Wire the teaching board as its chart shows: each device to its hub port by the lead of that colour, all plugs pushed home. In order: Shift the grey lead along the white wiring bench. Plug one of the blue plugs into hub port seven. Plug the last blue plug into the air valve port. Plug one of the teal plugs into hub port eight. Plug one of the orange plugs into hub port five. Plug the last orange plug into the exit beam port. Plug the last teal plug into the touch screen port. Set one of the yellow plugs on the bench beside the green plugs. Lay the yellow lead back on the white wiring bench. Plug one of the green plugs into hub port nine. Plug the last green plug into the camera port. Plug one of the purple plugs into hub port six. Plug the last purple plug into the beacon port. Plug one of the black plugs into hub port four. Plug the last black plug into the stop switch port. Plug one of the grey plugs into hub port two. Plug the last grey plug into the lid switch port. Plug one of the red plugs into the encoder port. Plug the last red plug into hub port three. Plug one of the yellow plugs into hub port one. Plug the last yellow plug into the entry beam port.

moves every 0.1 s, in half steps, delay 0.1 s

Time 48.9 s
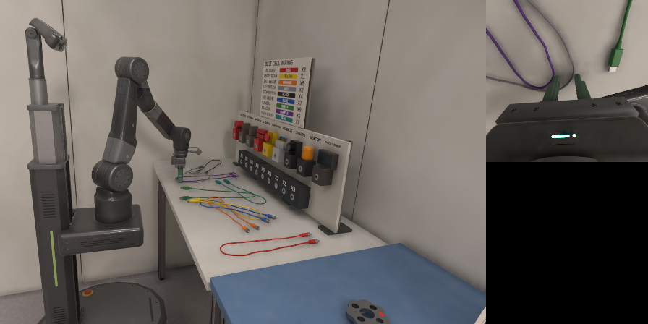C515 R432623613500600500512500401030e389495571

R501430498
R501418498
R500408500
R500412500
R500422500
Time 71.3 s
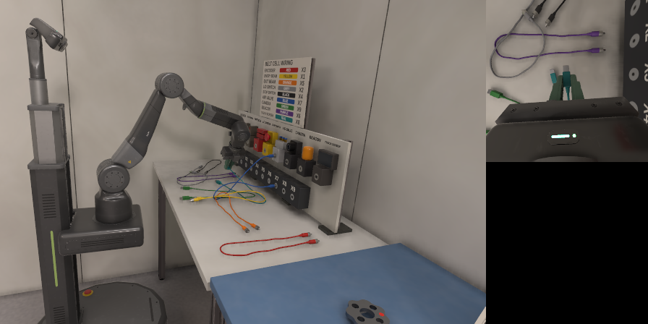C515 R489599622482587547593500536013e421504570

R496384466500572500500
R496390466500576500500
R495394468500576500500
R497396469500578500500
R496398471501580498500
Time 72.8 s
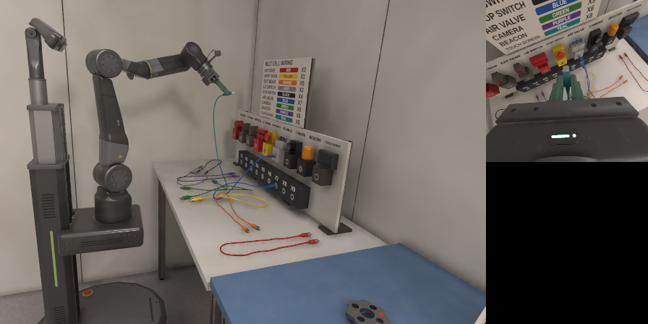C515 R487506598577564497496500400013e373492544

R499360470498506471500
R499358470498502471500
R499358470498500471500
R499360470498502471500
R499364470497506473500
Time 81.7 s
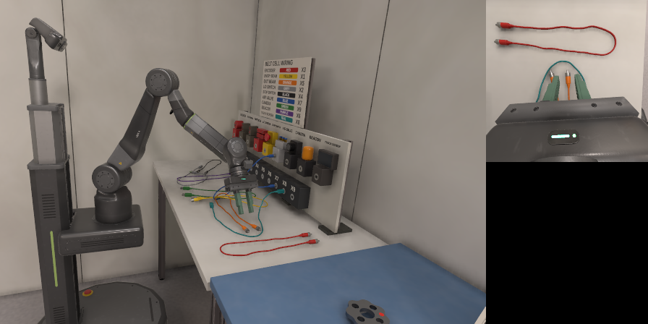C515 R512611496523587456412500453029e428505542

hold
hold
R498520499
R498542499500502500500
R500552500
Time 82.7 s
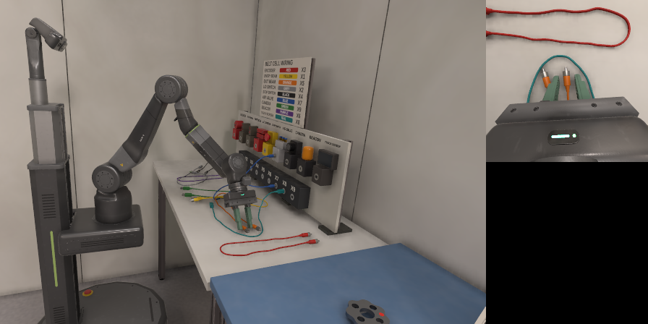C515 R512625496523587455411499454029e436510541

hold
hold
hold
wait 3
R498468499
R500436496501498498500
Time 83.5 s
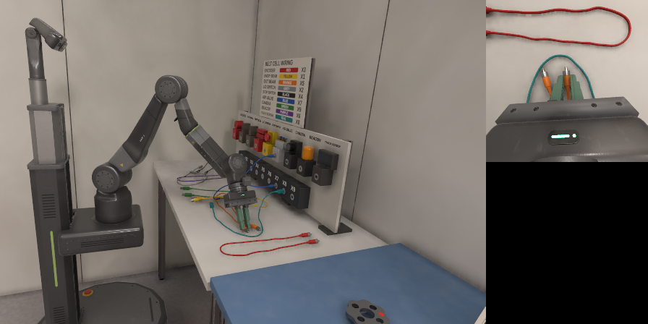C515 R512624496522587455412499453012e436510541

R499406485501492498500
R498390471500488500500
R500380460500484500500
R502378449499482502500
R502376443499478502500
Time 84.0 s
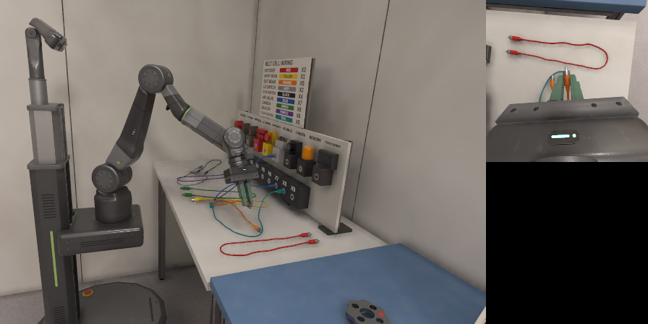C515 R513593487528587459418500443012e419501539

R501378441500476500500
R501380441500476500500
R502382443498474499500
R502396454498474499500
R499416474500476500500
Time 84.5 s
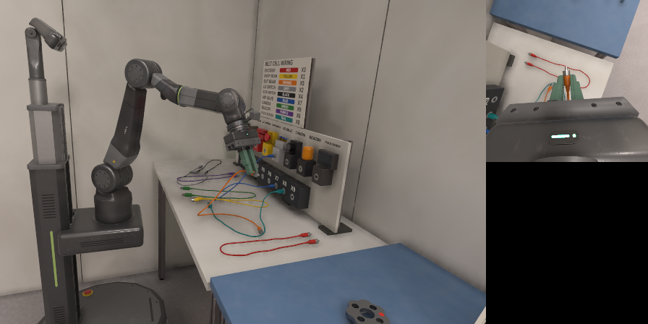C515 R514564472537587467433500426012e412499536

R497458520500478500500
R496498569500478500500
R495526605498474499500
R493540621500470500500
R491546627502468501500
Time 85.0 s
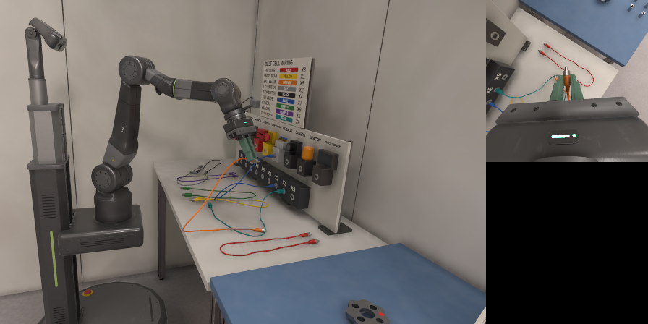C515 R513561491544587477454500411012e403495541

R492546625502466501500
R492544625500466500500
R493546628503468499500
R495546628503468499500
R495546626502468501500
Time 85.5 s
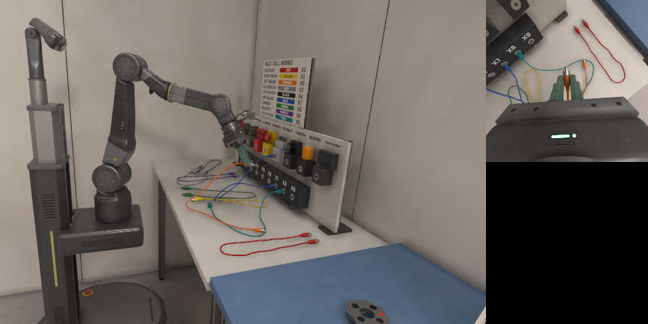C515 R511573522549587491481500402012e397494546

R495546626502468501500
R498548625500468500500
R503548625500470500500
R504550625502472501500
R504550625502474501500
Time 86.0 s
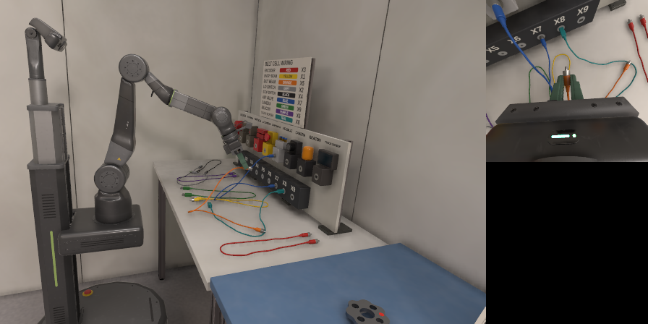C515 R511588560549587506513500401012e400495553

R507552624503474499500
R514554623503476499500
R519554620502480501500
R527552610502482501500
R533550594502486501500
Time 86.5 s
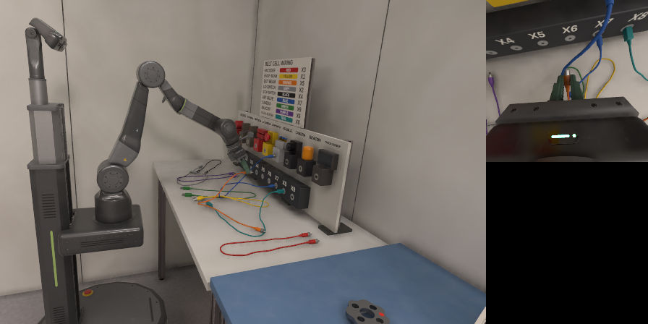C515 R515601590547587516531500405012e410498562

R537542567500490500500
R533532542
R518516520
R504504506
hold
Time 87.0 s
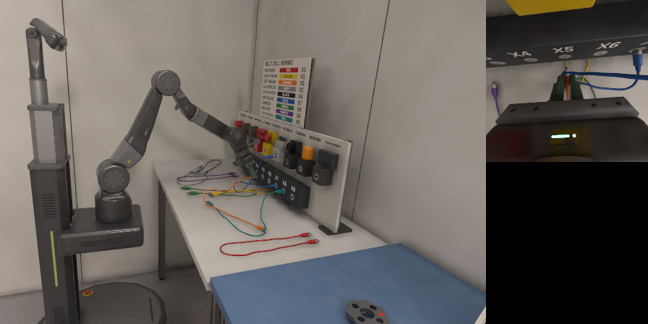C515 R523609603546587518537500407012e423505572

hold
R479500492
R459498485
R447496487
R450498496500498500500
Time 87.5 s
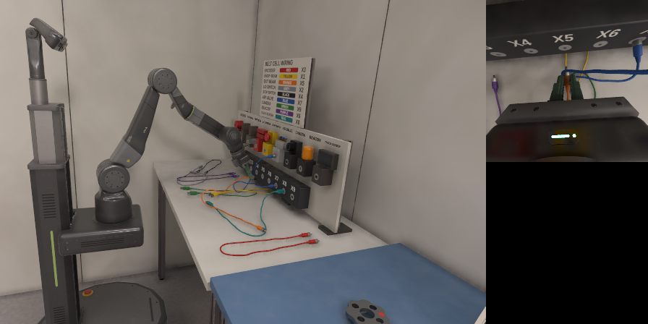C515 R516609601546587519537500407012e417503570

R461500518
R478500535
R514500537
R545498534
R558500528
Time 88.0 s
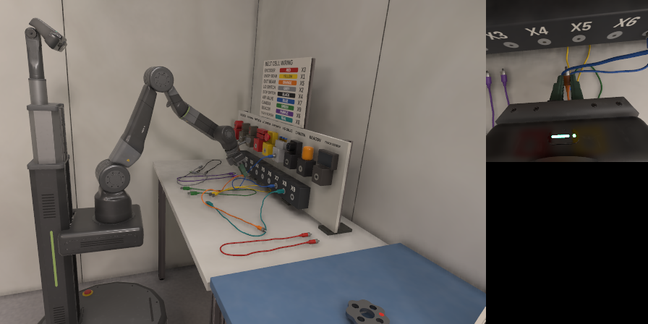C515 R514609608546587519538500407012e416502572

R556500523
R534498511
R513496499
R506496485
R508498473
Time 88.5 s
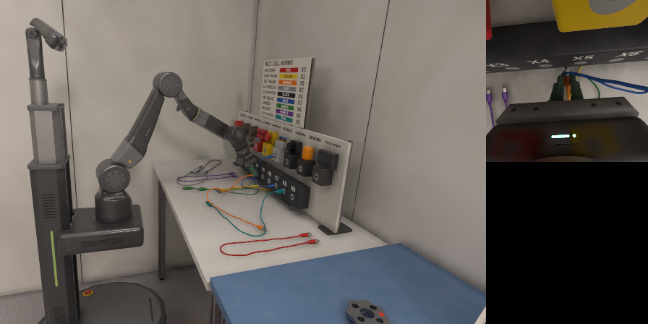C515 R524609610546587519538500407012e424507575

R512498468
R511498470
R504500482
R500498494
hold
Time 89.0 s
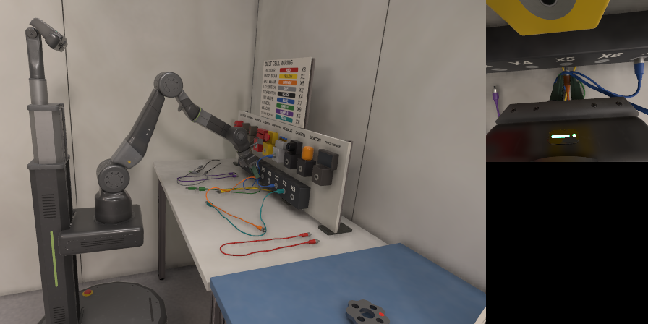C515 R526609605546587519538500407012e425507573

hold
R478494492
R458490482
R439482475
R428480471
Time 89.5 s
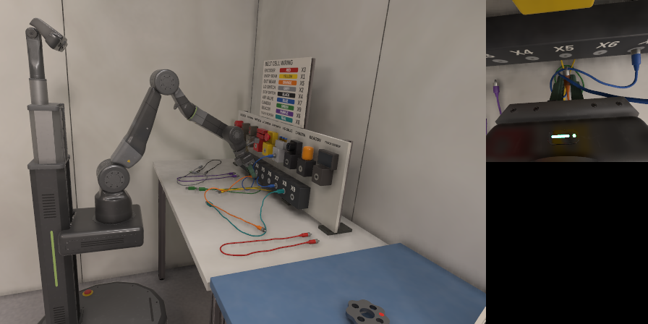C515 R520608602546587519538500407012e421505571

R418476467
R415474464
R413474463
R415478466
R424484469
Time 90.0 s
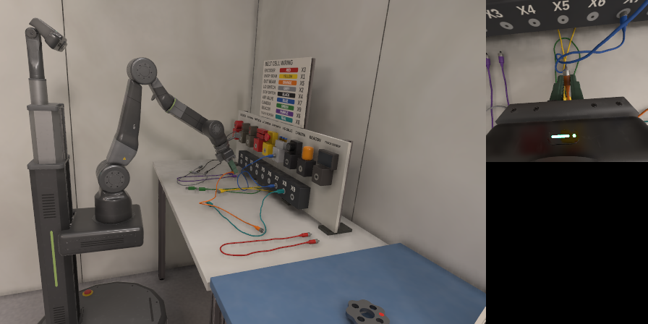C515 R498601593546587519538500407012e402496562

R435488474
R449490481
R464492487
R484498492
hold
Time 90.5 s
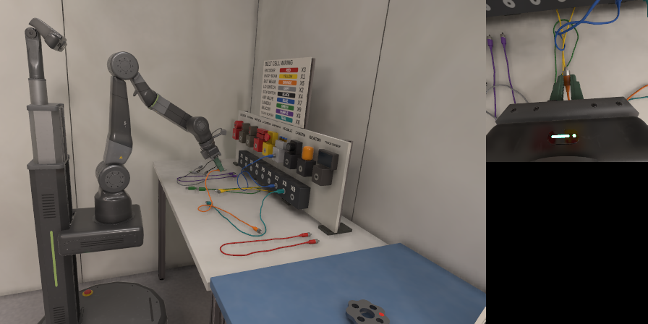C515 R484599587546587519538500407012e387492554

R500500500
hold
R501500503
R508504520
R518508539
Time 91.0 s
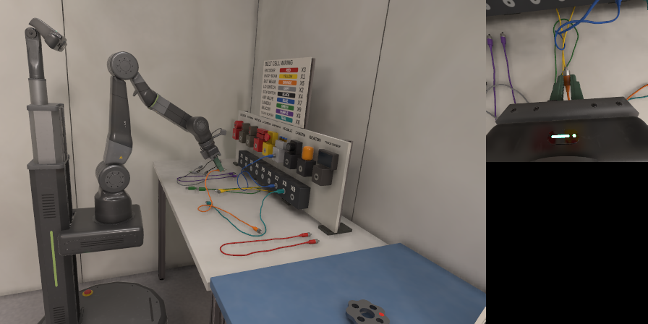C515 R484599589546587519538500407012e388493554

R528514555
R536518563
R544522565
R550526561
R556530555
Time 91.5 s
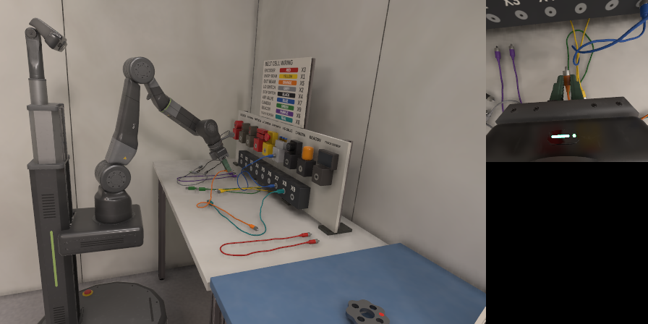C515 R495605606546587518538500407012e402497566

R560532550
R563532543
R566532535
R565526514
R562518489
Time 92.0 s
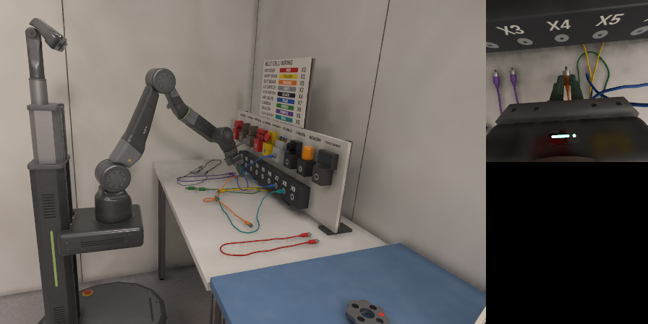C515 R511613616545587519538500407012e416504576

R549508454
R535502430
R526498418
R527496416
R525498415
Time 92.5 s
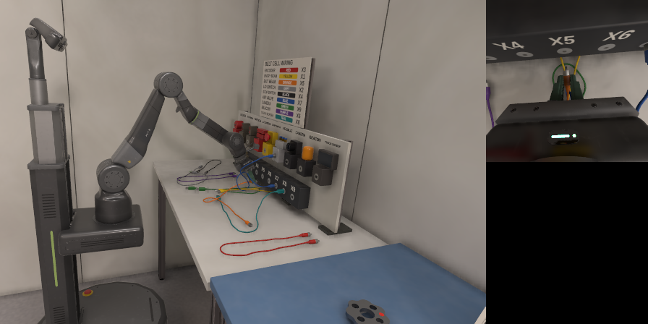C515 R523615601546587519538501407012e425507573

R523498417
R521498422
R516498434
R503494474
R489488517
